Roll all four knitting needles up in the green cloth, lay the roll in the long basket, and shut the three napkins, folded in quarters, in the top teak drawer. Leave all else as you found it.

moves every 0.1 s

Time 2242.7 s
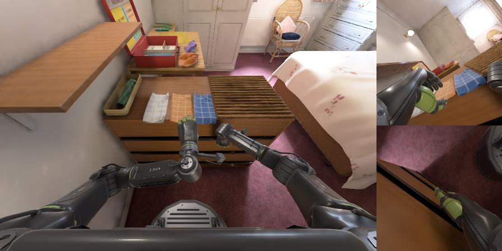C550 R560670370519552583514583445000t564595580i523578605m504582610r487576605l468567590e586604287 L505612340503570572506572430029t515475624i521431625m504431625r487430622l473429609e430614282 E500550

hold
hold
R500498495504499501500i500502500m500502501r500502501l500502501 L499497500
R500497490508499501500 L498495501
R501498486511498501500 L498494501
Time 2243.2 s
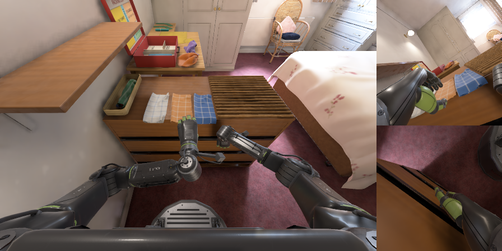C550 R561669368518547586513586450000t564595580i523580605m504584611r487578606l468568591e589605284 L505611341503570572506572430029t515475624i521431625m504431625r487430622l473429609e430614283 E500550

R501498485513498502500 L498493502
R501497483514497503500 L497492503
R500496484515497503500 L497491503
R500497486515497502500 L497491503
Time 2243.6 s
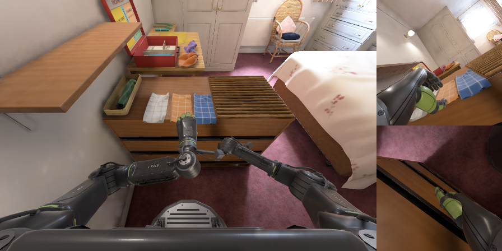C550 R561668362513529595511595470000t564595580i523580605m504584611r487578606l468569591e597607274 L504608342503570572506572430029t515475624i521431625m504431625r487430622l473429609e430613284 E500550

R500497488515497502500 L497491503
R500496490514497502500 L496490504
R500496491513497502500 L496490504
R500495492514497502500 L496491504
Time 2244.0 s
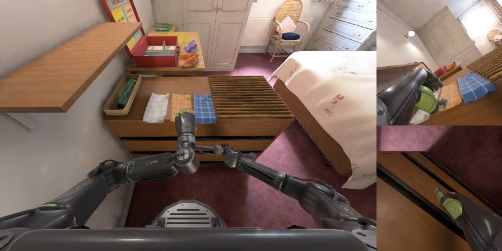C550 R561666358509509599509599491000t564595580i523580605m504584611r487578606l468569591e601609266 L503604344503570572506572430029t515475624i521431625m504431626r487430622l473429609e429612285 E500550

R501495493514497502500 L496491504e497494506
R500495494514497503500 L496490504
R500495495514497503500 L497491503
R500495495514497502500 L497492503
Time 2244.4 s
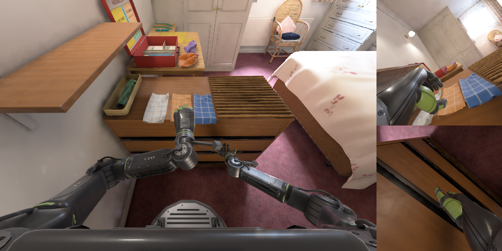C550 R561663356505490599505599509000t564595580i523580605m504584611r487578606l468569591e602612258 L502601346503570572506572430029t515475624i521431625m504431625r487430622l473429609e429610288 E500550

R500495495513497502500 L497492503
R499496495511497502500 L497493503
R500496497510498501500 L497493502
R500497497508498501500 L498494502
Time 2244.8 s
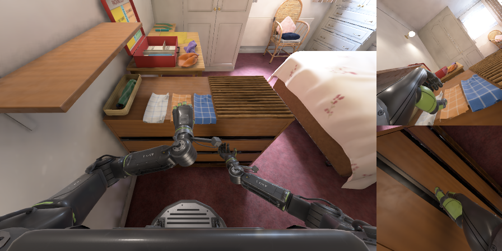C550 R558661352502472596502596528000t564595580i523580605m504584611r487578606l468569591e597614251 L498598345503570572506572430029t515475624i521431625m504431625r487430622l473429609e425608287 E500550

R500497498506499501500 L498496501
R500498498504499500500
hold
hold
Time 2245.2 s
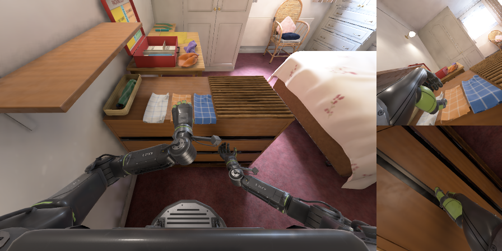C550 R558660351500465594500594535000t564595580i523580605m504584611r487578606l468569591e597614250 L497597345503570572506572430029t515475624i521431625m504431625r487430622l473429609e425608287 E500550

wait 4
L499500500
hold
hold
hold
R499499500t502498502i500501503
Rt511480513i499506512m500503503r500501502
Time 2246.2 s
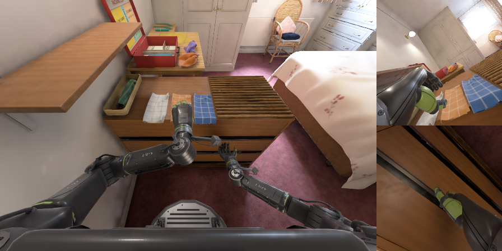C550 R558660351500465594500594535000t565595580i523581606m504584611r487578606l468569591e597614250 L497597346503570572506572430029t515475624i521431625m504431625r487430622l473429609e425608287 E500550

Rt507450532i499515519m500508508r500508508l501505506
Rt480423541i499525513m500514511r500518514l502517513
Rt443417529i499516505m500518509r501520512l503530511
Rt447443512r501515506l502529502
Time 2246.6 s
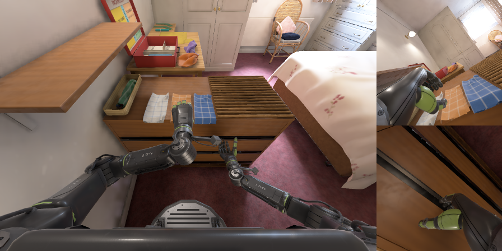C550 R558660351500465594500594535083t535506627i521606624m504603624r487600621l471597605e597614250 L497597346503570572506572430029t515475624i521431625m504431625r487430622l473429609e425608287 E500550

Rt469470498m500506502l502512498
Rt490489497r500505500l501504498
Rt496496498l501502499
hold
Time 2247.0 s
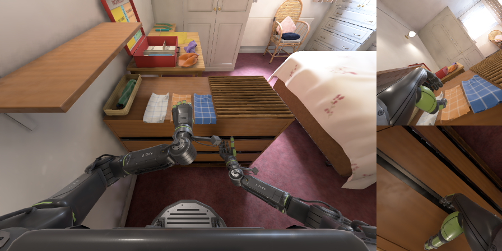C550 R558660351500465594500594535096t516489623i521605624m504606625r487606621l472603603e597615250 L497597346503570572506572430029t515475624i521431625m504431625r487430622l473429609e425608287 E500550

hold
Rt499499500
hold
R500499503
R500499506
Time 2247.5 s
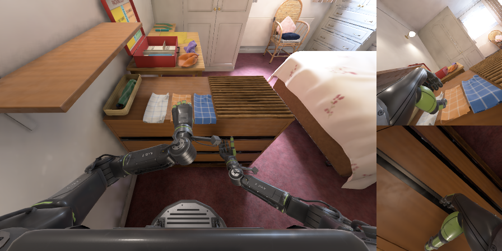C550 R558660352500465594500594535096t515487623i521605624m504606625r487606621l472603603e597615250 L497597346503570572506572430029t515475624i521431625m504431625r487430622l473429609e425608287 E500550

R499499510 L500499500
R499499512
R500499513
R500498513
